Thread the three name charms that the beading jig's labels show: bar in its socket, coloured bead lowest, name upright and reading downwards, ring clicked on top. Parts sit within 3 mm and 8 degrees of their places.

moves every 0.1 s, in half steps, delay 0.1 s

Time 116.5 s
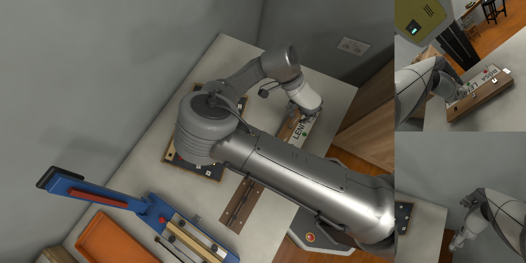C568 R541579381500600500437500577104t509490633i525612635m507613635r489613631e637547391 L557662317507600495423509563006t516465635i517433636m507453580r489457571e488580279

L462436500499528502500e507456501
L428460500499532502500
L406482501500536500500
L396498501499538502500
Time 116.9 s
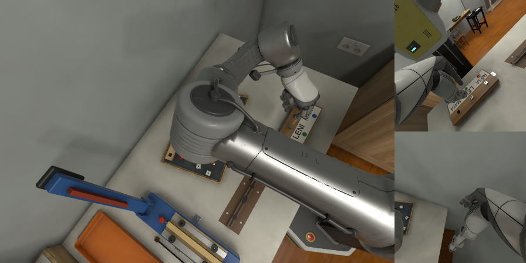C568 R541578381500600500437500577104t509490633i525612635m507613635r489613631e637547391 L543652317506600494440508580006t516465635i517433636m507453580r489457571e488573276

L392502500499536502500
L392502500499536502500
L395504499497536503500
L395504499499536504500e502494501
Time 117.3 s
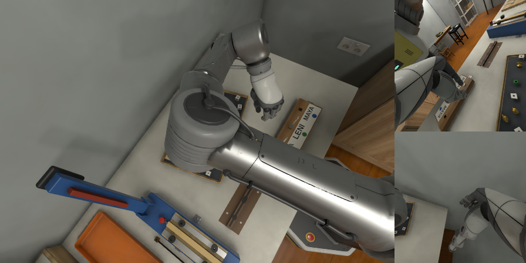C568 R541579381500600500437500577104t509490633i525612635m507613635r489613631e637547391 L520653317505600492463509593006t516465635i517433636m507453580r489457571e486572274

L393502501500536503500e502492501
L392502500500538503500e502494501
L395502499499538504500e506486508
L395502499499536504500e510480510
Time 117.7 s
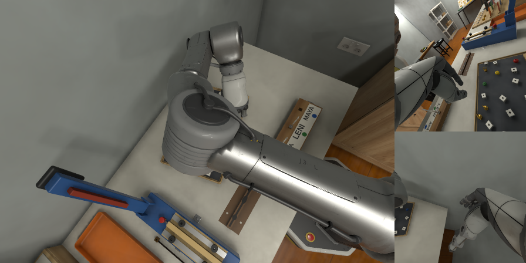C568 R540579381500600500437500577104t509490633i525612635m507613635r489613631e637547392 L496654317502600492490509599006t516465635i517433636m507453580r489457571e487570273

L393502501500536503500e508486509
L393502501500536503500
L395502499500536503500
L395504499500536503500
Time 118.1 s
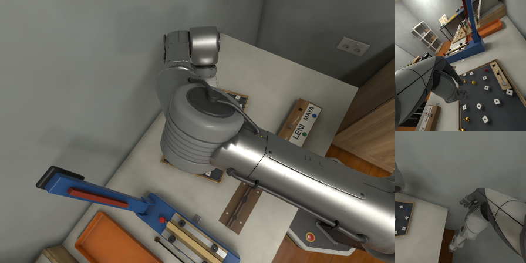C568 R541579381500600500437500577104t509490633i525612635m507613635r489613631e637547391 L473654318500600491516508598006t516465635i517433636m507453580r489457571e487568273

L395516499502534504500
L403530499502528504500
L434550498500516503500
L464564499
